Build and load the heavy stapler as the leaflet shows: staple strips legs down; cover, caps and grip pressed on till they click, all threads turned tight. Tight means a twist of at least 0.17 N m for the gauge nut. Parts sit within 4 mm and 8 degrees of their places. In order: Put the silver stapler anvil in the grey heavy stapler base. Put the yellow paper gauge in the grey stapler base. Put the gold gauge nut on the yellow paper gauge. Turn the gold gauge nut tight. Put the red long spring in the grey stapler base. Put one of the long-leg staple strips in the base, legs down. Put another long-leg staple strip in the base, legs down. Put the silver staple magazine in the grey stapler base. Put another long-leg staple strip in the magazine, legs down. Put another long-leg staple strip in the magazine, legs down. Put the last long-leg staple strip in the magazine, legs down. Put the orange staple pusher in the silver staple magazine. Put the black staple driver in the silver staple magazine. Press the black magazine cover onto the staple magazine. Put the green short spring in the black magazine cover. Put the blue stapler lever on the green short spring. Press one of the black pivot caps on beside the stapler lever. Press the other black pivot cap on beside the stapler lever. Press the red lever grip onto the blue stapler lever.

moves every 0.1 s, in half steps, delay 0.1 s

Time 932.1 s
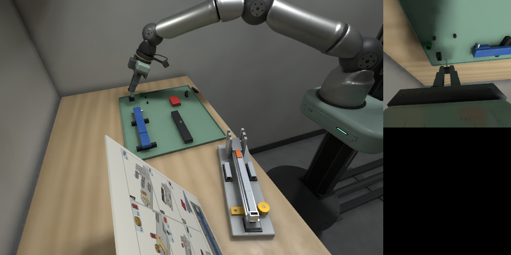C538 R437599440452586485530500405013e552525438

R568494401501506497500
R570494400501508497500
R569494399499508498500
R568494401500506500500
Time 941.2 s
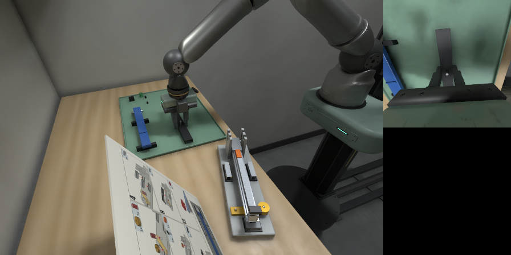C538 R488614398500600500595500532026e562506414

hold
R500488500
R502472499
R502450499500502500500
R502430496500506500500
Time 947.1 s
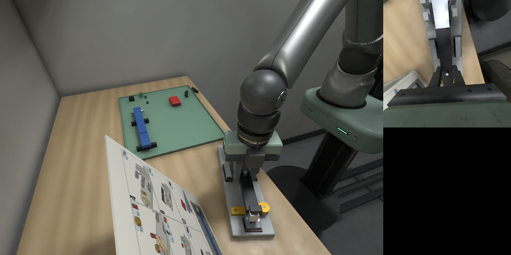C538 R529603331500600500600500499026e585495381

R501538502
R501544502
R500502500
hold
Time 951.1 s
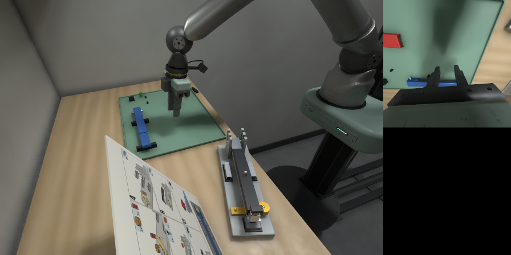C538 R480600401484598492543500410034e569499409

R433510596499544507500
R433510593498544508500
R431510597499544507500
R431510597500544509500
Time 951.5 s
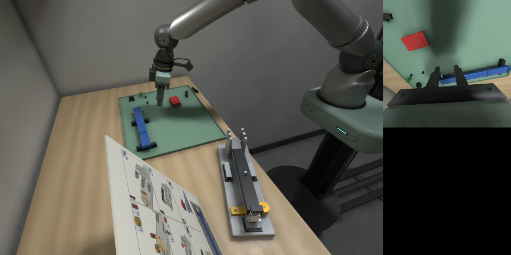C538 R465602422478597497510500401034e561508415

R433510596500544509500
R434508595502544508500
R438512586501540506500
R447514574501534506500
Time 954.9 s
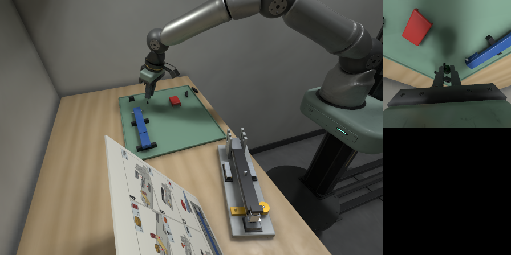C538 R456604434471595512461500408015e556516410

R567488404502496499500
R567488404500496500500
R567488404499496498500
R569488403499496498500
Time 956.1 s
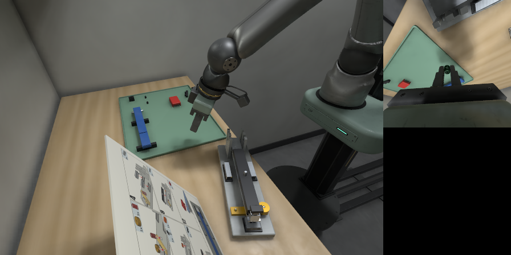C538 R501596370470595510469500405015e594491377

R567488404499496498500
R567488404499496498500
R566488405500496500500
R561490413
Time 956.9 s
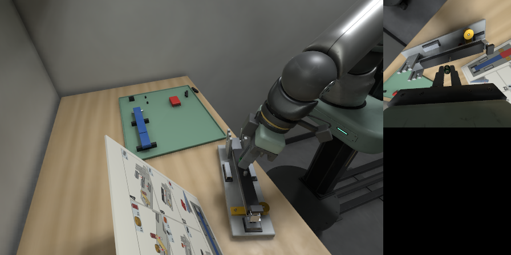C538 R528592333469595508474500404015e614490364

hold
R500500500
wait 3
R500502500
R501506502
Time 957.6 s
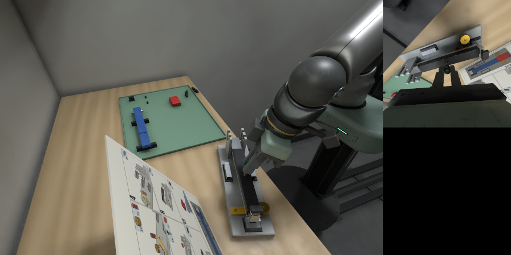C538 R529593331469595508474500403015e615491363

R499510503
R498510501
R500510500
R500508500
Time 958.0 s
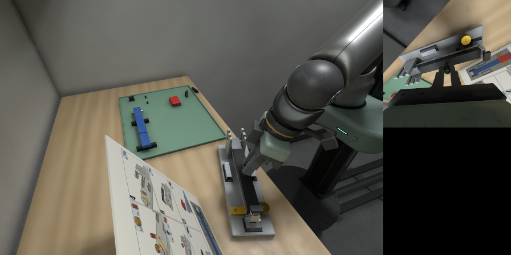C538 R529595331469595508474500403015e614491363

R500508500
R500508500
R500508500
R500508500
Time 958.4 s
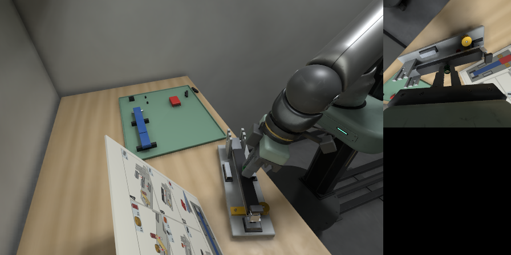C538 R529597331469595508474500403014e614492362

R500508500
hold
hold
R500500500
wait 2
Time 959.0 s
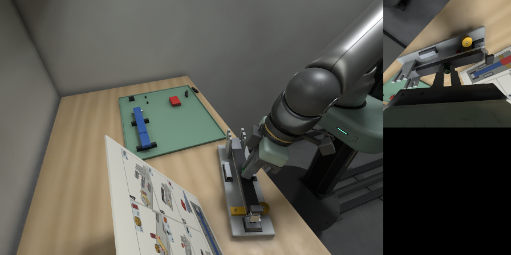C538 R529597331469595508474500403014e614492362

hold
R500500500500500500509
hold
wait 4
R500484500
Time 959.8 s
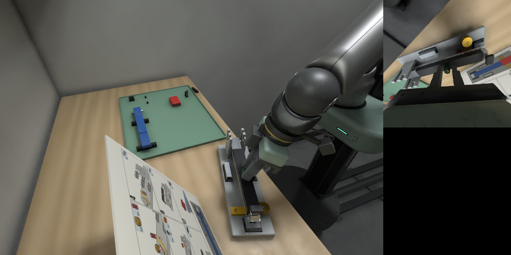C538 R529597331469595508474500403023e614492362

R496468505499502498500
R473466525499510498500
R444476548499518498523
R426488565498524497500
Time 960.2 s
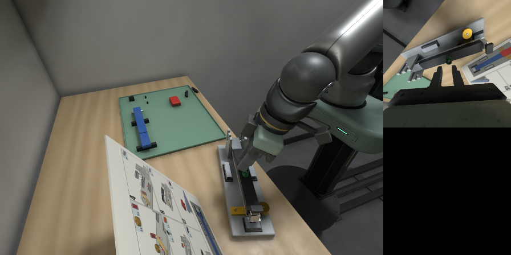C538 R525591334471595509469500405026e613491364

R418496574495528496500
R413500577496528498500
R413500577496528498500
R414500576496528498500
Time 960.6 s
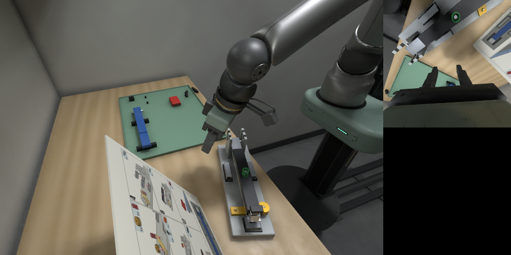C538 R507590351475596512450499413046e601494367

R414500576496528498500
R414500576496528498500
R413500577496528498500
R414500576497530499500
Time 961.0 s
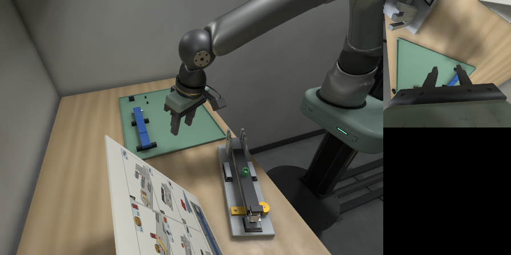C538 R488590368481597514433498426046e585501371

R413500574496530500500
R413500574496528500500
R414502576496528500500
R417510572496528500500
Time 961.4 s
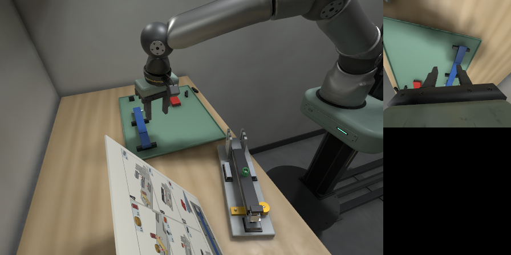C538 R469590385485598515418496443046e568514380

R420518571496526500500
R436540557496524500500
R456558536496522500500
R476554518498516501500
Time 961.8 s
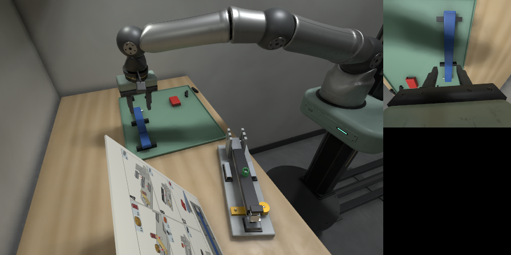C538 R453599399489598515407496463046e549539398

R490540506498508501500
R497520499
hold
hold
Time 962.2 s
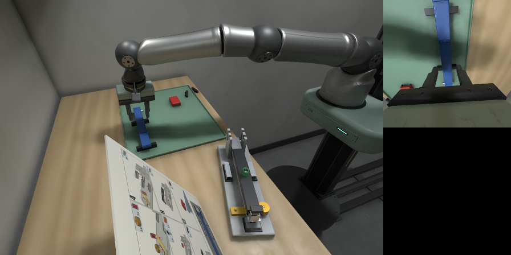C538 R451605400490598514406495466046e548544400

hold
hold
R500510500
R500520500500502500500
R500526500
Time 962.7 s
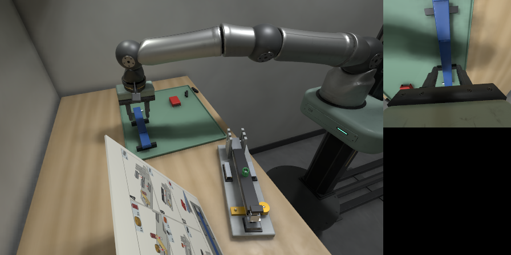C538 R451605400489598514406495466046e548544399

R498524501
R500520500
R500514500
hold
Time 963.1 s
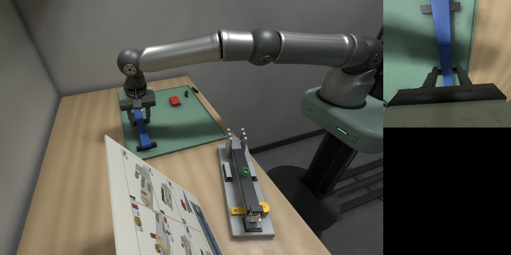C538 R451610400490598515406495467046e547546399

hold
R500500500500500500473
hold
hold
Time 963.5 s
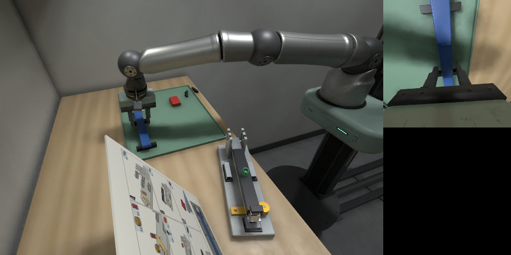C538 R451611400490598515406495467028e547546399

hold
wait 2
R500488500
R500472500
R502444499501502502500
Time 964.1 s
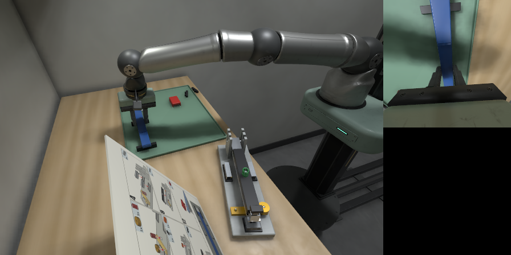C538 R451610400490598514406495467028e547546399

R506420494501506502500
R521402481500508500500
R538402469500508500500
R559432450500508500500e555406432
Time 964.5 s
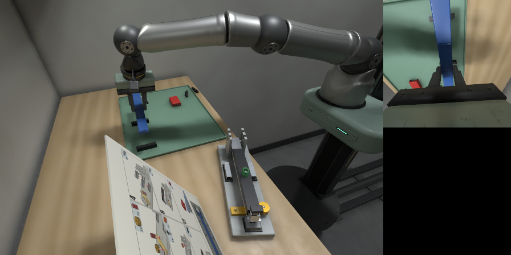C538 R454592398490598515404495471028e549538398

R577468438500510500500
R588490429502510499500
R592494427502510499500
R594498423500510500500
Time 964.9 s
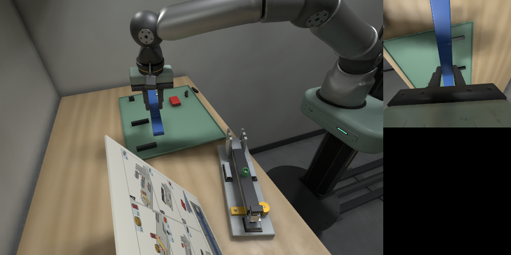C538 R472585384491598516403495478028e564518382

R594498423500510500500
R594498423501510497500
R592500423501508497500
R592500423500508500500
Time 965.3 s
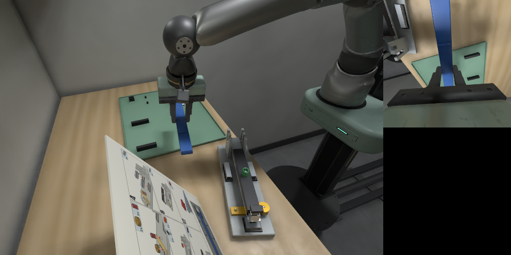C538 R492586366493598516401495486028e582506370

R593498424500510500500
R594498423500510500500e573480466
R593498424500510500500
R587500430500508500500
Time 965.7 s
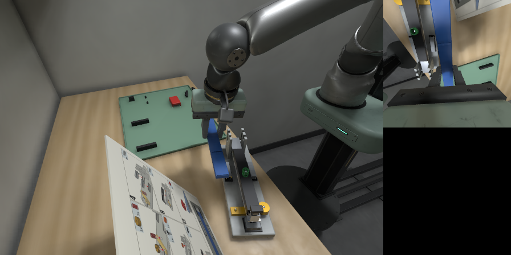C538 R513586349493598517400494493028e598500362

R576502439499508498500
R557506454499506498500
R536508470
R515506487500502500500
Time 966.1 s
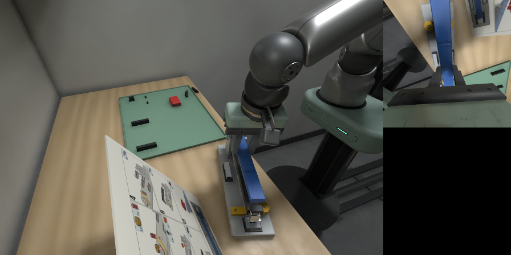C538 R528587337494598517400495498028e610497358

R504502495
hold
hold
R500500500
R500504500501500497500
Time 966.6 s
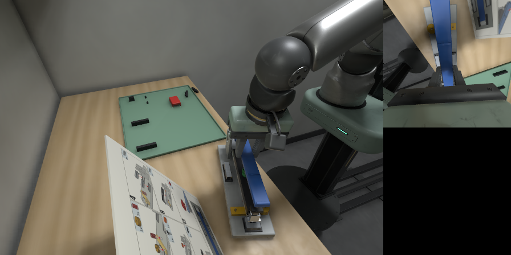C538 R529588336495598517400495499028e611498357

R502508499
R500510500
R500508500
R500508500
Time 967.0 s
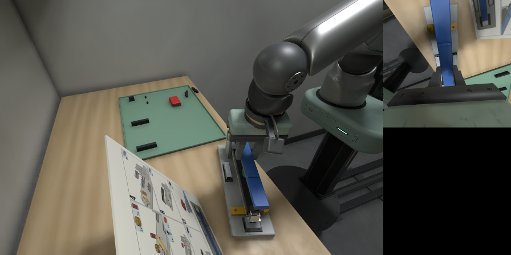C538 R529590336496598517400496499028e610499357

R502508499
R500510500
R500510500
R500508500
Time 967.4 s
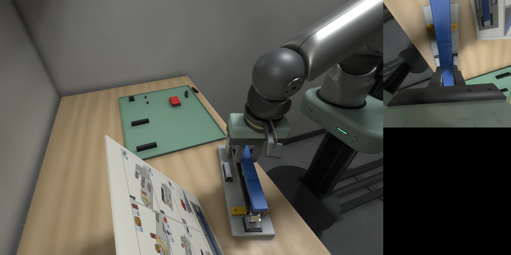C538 R529592336496598517400496499028e610499356

R500508500
R500508500
R500508500
hold
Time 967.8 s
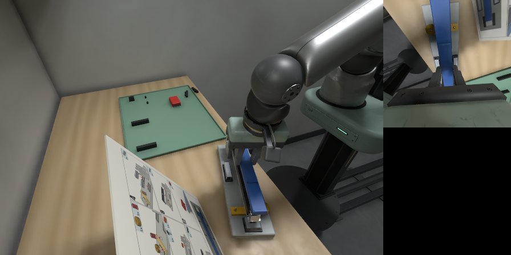C538 R529594336496598517400496499028e609500356

hold
R501500502500500500510
R501500502500500500507
R500500500
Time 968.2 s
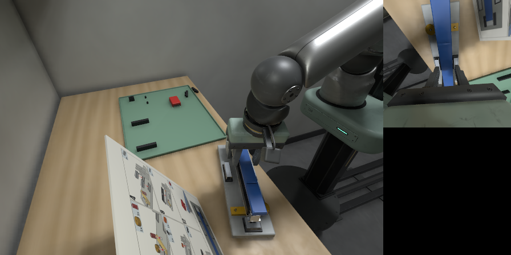C538 R529594336496598517400496499038e609500355

hold
hold
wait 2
R500484500
R498468505
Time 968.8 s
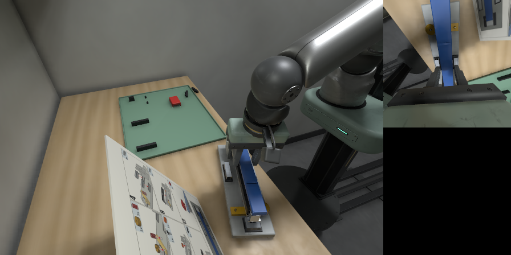C538 R529594336496598517400496499035e609500355

R493464532493508499500
R487470562484516500523
R480476590479520500500
R477484601478522501500
